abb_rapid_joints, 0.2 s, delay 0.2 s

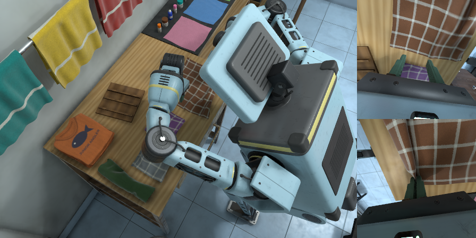R joints 133 48 -86 125 98 -95 -18, 432 -189 814, 0 0 -100, 99 10 0, 4. L joints 145 18 -95 91 107 -90 -18, 527 41 866, 0 -1 -100, -100 1 0, 54. Torso joints 230. Base. Camera 180 563 1811, 26 -40 -88, -86 -51 -2
T_ROB_R: MoveAbsJ [133.1,48.4,-85.6,125.4,98.0,-94.7,-18.5], vmax, fine, tool0;
T_ROB_R: g_MoveTo 3.8;
T_ROB_L: MoveAbsJ [145.3,18.0,-95.0,90.9,106.8,-89.9,-18.0], vmax, fine, tool0;
T_ROB_L: g_MoveTo 53.6;
Set_torso [230.4];
Set_base [0.0,0.0,0.0];

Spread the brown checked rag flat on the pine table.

T_ROB_R: MoveAbsJ [133.4,48.4,-85.3,125.4,98.4,-95.0,-18.5], vmax, fine, tool0;
T_ROB_R: g_MoveTo 5.4;
